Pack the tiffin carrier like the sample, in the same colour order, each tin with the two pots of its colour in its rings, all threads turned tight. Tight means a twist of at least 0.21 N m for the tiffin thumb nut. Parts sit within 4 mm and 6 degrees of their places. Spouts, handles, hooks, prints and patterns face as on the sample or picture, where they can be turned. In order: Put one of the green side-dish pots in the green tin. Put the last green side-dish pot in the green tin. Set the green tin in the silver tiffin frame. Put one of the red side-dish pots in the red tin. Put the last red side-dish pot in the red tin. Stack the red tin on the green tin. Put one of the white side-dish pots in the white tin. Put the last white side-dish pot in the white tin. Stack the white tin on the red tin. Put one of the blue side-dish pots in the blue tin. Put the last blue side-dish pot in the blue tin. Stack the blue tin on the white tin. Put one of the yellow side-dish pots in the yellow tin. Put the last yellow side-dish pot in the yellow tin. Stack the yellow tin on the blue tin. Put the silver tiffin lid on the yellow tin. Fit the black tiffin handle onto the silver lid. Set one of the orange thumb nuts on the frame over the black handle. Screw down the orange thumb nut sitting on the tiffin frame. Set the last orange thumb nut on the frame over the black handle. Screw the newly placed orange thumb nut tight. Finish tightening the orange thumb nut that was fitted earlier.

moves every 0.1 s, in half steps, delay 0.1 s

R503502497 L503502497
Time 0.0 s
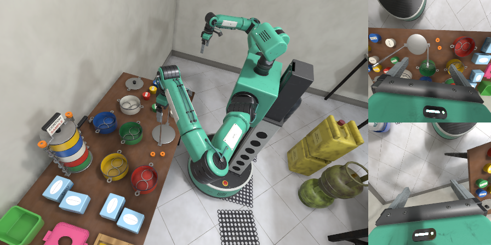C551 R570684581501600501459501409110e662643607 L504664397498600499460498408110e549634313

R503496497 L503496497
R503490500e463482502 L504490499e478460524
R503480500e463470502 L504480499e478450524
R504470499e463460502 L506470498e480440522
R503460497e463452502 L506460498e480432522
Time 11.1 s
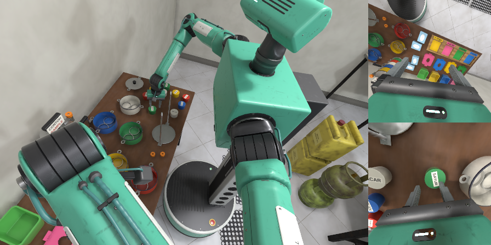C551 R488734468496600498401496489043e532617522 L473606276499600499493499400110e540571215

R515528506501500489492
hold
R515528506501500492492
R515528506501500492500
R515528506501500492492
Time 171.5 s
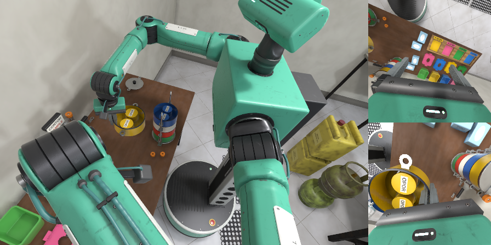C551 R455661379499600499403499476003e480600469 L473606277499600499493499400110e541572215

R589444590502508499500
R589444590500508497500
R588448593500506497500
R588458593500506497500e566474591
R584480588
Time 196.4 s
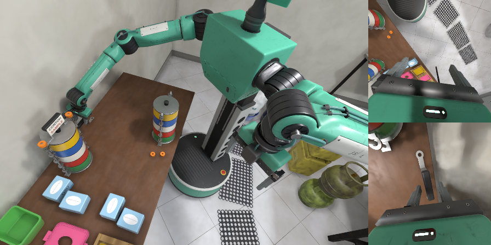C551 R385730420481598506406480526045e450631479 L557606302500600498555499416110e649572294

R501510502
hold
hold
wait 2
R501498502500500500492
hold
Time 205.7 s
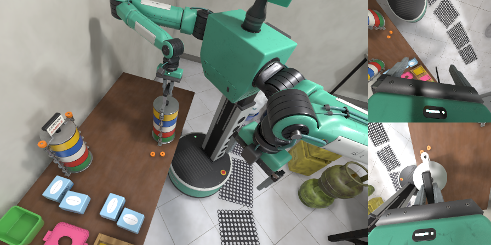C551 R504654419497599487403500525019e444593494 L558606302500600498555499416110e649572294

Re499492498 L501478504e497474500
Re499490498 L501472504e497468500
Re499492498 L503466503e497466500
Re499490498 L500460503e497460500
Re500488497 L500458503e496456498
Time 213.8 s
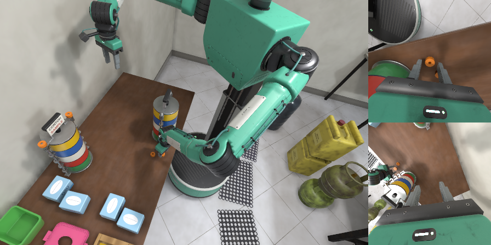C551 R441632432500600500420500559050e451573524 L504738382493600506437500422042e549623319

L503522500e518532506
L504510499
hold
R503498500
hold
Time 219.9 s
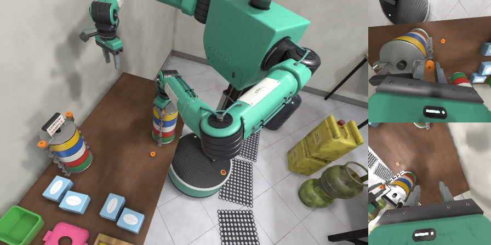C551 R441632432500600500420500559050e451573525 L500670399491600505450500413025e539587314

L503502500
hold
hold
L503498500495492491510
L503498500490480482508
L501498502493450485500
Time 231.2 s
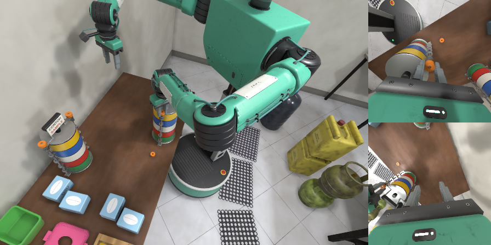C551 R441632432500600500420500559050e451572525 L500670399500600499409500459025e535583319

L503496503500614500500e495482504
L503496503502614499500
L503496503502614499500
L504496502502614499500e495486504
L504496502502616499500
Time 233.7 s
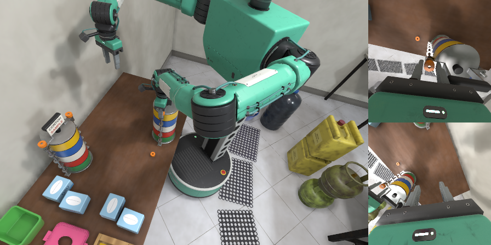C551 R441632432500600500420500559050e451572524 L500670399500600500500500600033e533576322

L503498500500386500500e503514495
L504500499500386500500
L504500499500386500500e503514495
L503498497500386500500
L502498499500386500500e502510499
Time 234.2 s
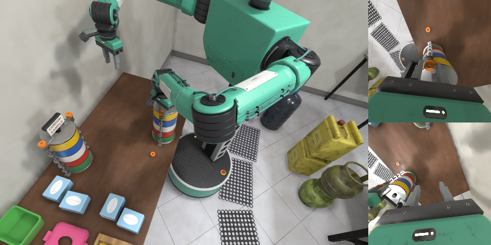C551 R441632432500600500420500559050e451572524 L500670399500600500414500551033e534579320

L503500500500386500500
L503498500500384500500
L504498499500384500500
L504498499500386500500e505518496
L504500499499386498500
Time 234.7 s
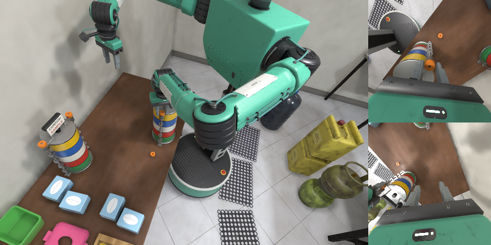C551 R441632432500600500420500559050e451572524 L500670399500600500418500443033e535584319

L503498500500386500500
L503498500500386500500e506522495
L504498499500386500500
L503500497498386501500e505516496
L502500499498386501500
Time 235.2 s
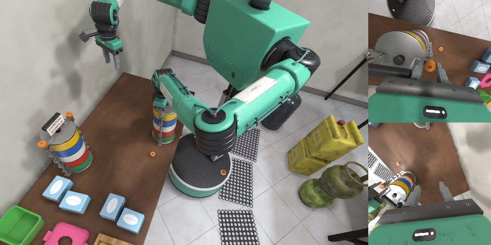C551 R441632432500600500420500559050e451572524 L500670399500600500507500400033e537589318

L503498500500386500500
L504498499500386500500e509528495
L503498500500386500500
L503500500500386500500e507524496
L503500500500384503500
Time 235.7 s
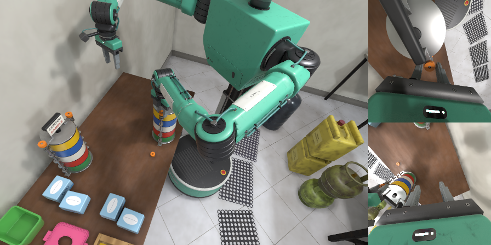C551 R441632432500600500420500559050e451572524 L500670400500600500584500446033e539595317

L504498499498386501500e509526498
L504498499500394500500
L503500497500432500500
L503500500500472500500
L503498500
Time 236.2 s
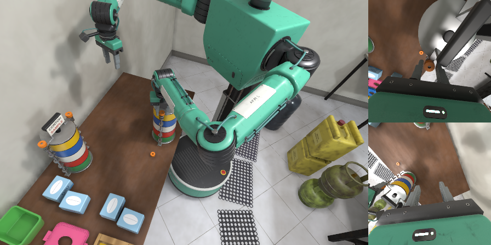C551 R441632432500600500420500559050e451572524 L500670399500600500599500515033e540601317

hold
L503498500501502502492
L504498499501508502500
L504498499500522500492e496488501
L504498499500558500500
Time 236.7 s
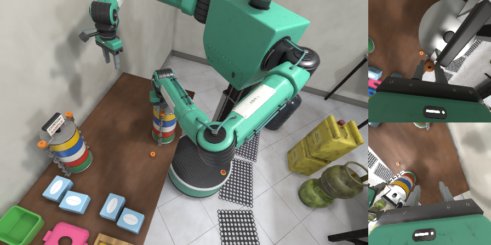C551 R441632432500600500420500559050e451572524 L500670400500600500600500503027e540600316

L504498499500594500500
L504498499500610500500e490472503
L503498500500614500500
L503498500500614500500
L503498500500614500500e490472506
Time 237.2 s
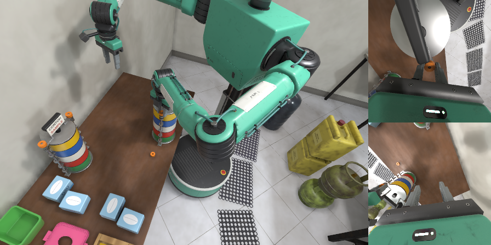C551 R441632432500600500420500559050e451572524 L500671399500600500565500424027e538594317

L503498500500614500500
L503498500500616500500
L503498500500614500500e492480506
L501496502500614500500
L501496502500614500500e492476506
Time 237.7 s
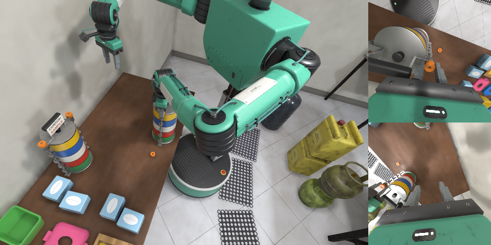C551 R441632432500600500420500559050e451572524 L500671399500600499459499409027e536587318

L501496502502616499500
L501496502502616499500
L503496503500614500500e495484504
L503496503500614500500
L503496503502614499500e495482504
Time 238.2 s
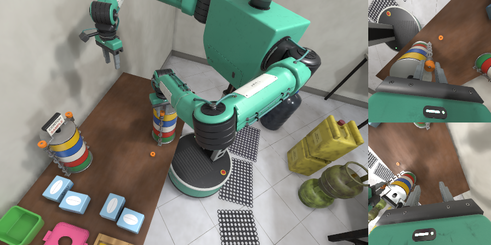C551 R441632432500600500420500559050e451572525 L500671399500600499402500479027e535582319

L503496503502614499500
L503496503502614499500e494480505
L503496503502616499500
L504496502500616500500
L504496502500614500500
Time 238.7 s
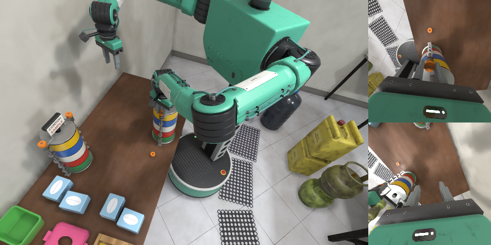C551 R441632432500600500420500559050e451572525 L500671399500600500440500580027e533578321

L504496502500614500500e495482507
L504496502500614500500
L504496502500614500500
L504496502500614500500
L504496502500616500500e497490505
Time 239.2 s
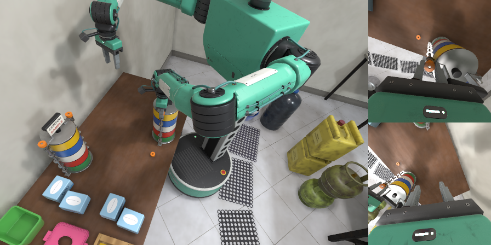C551 R441632432500600500420500559050e451572525 L500671399500600500538500593027e532575322

L504494502500616500500
L504494502500606500500
L504494502500568500500
hold
hold
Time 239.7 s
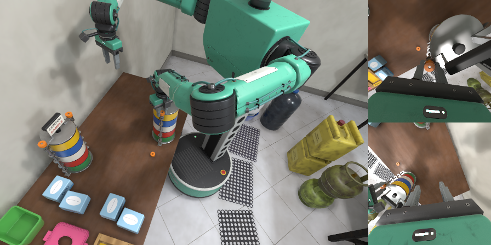C551 R441632432500600500420500559050e451572525 L500671399500600500585500553027e532573323

L503494500500500500500
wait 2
L503496500500492500510
L503496500500478500506e500500500
L504498499500444500500
L504500499500410500500e500508500
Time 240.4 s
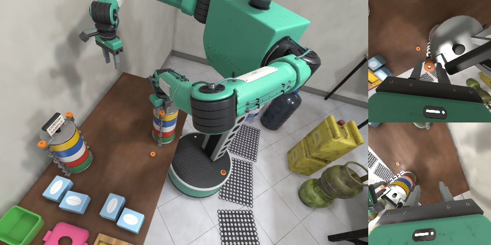C551 R441632432500600500420500559050e451572525 L500671400500600500578500563033e532573323

L503500497500392500500
L503500497500388500500
L504500499500388500500e503514495
L503498500500388500500
L503498500500390500500e503510495
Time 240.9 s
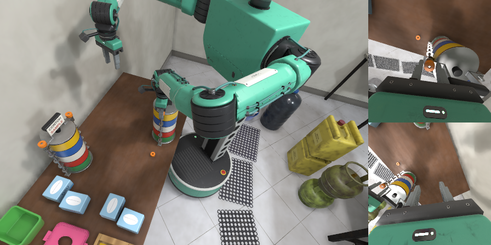C551 R441632432500600500420500559050e451572524 L500671399500600500482500598033e533576322

L503498500500390500500
L504498499500388500500
L504498499500388500500e503512495
L504498499500388500500
L503498500500390500500
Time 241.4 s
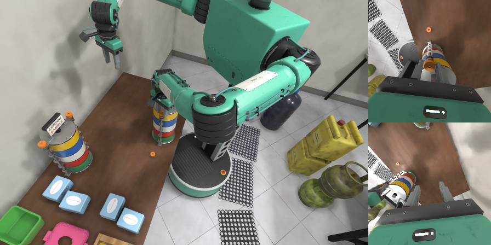C551 R441632432500600500420500559050e451572524 L500671399500600500412500547033e534579320

L503500500500390500500
L502500499500388500500e503516497
L502498499500388500500
L504498499500388500500
L506500500499388498500e505522496
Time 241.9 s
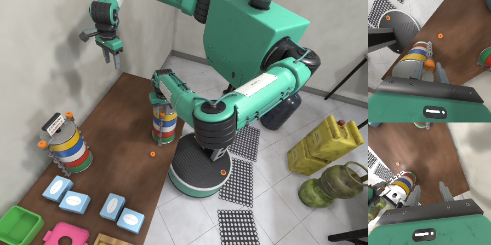C551 R441632432500600500420500559050e451572524 L500671399500600500419500441033e535584319

L503500500500390500500
L502498499498390501500e505518496
L504498499500388500500
L504498499500388500500e504520499
L504498499500388500500
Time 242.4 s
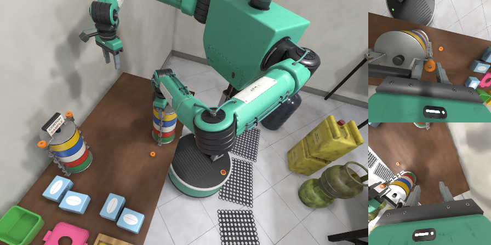C551 R441632432500600500420500559050e451572524 L500671399500600500506500400033e537590318

L503500500500390500500
L503500500500390500500e507524496
L503500500498388501500
L503498497498388501500
L504498499500390500500e509528498
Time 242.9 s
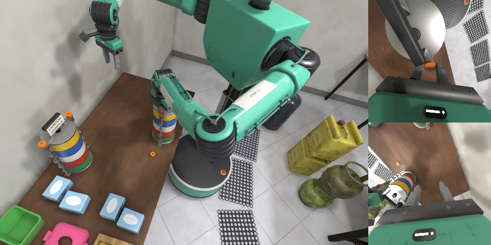C551 R441632432500600500420500559050e451572524 L500671400500600500588500452033e539596317

L503498497500396500500
L502498499501432502500
hold
hold
hold
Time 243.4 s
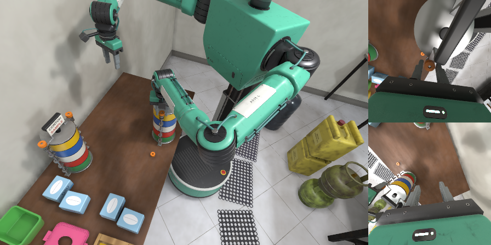C551 R441632432500600500420500559050e451572524 L500671399500600500600500500033e540600316

hold
L503498500500508500492
L503498500500522500500
L503498500500556500492e491480505
L503498500500590500500
L503498500500608500500
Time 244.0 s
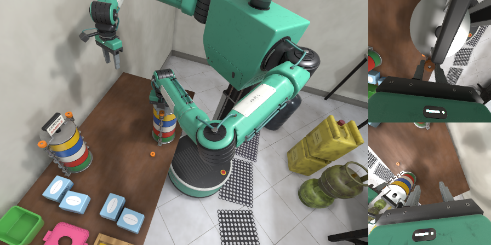C551 R441632432500600500420500559050e451572524 L500671399500600500593500463026e539597317

L503498500500610500500e491472502
L503498500500610500500
L503498500500612500500
L503498500500612500500e493476504
L503498500500612500500
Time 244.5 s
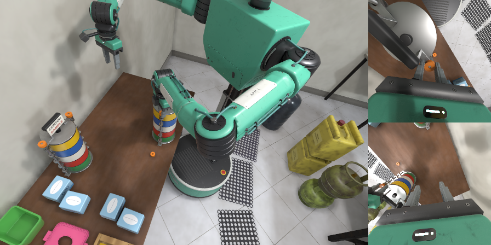C551 R441632432500600500420500559050e451572525 L500671399500600500518500402026e537590318

L503498500500612500500
L503498500500612500500e492478506
L503498500500612500500
L503498500500610500500
L504496502502610499500
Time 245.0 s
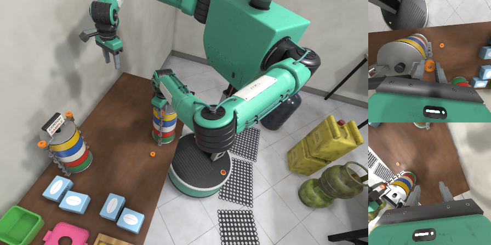C551 R441632432500600500420500559050e451572525 L500671399500600500426499432026e535585319

L504496502502612499500e495482504
L504496502500612500500
L504496502500612500500
L504496502500612500500e494482508
L504496502500612500500
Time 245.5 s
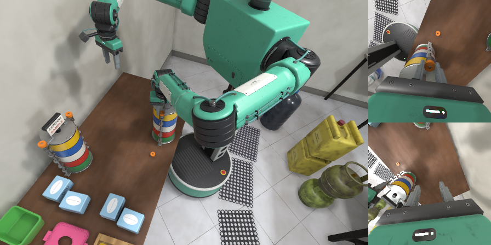C551 R441632432500600500420500559050e451572525 L500671399500600500403500526026e534580320

L504496502500610500500
L504496502500610500500e495484507
L504496502500612500500
L504496502500612500500
L504496502500612500500
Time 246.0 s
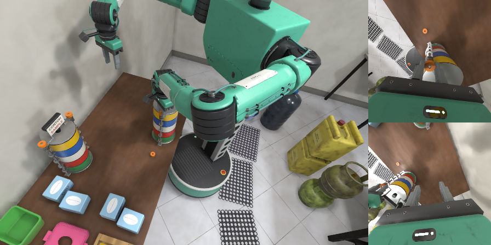C551 R441632432500600500420500559050e451572525 L500671399500600500470500596026e533576321

L504496502500612500500
L504496502500612500500e497488505
L504496502500612500500
L504496502500612500500
L504496502500604500500e497490505
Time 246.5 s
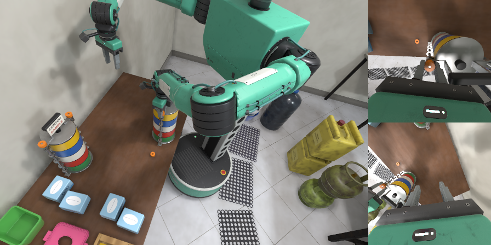C551 R441632432500600500420500559050e451572525 L500671399500600500557500582026e532574323

L504496502500566500500
L504496502500526500500
hold
hold
L504496502500498500510
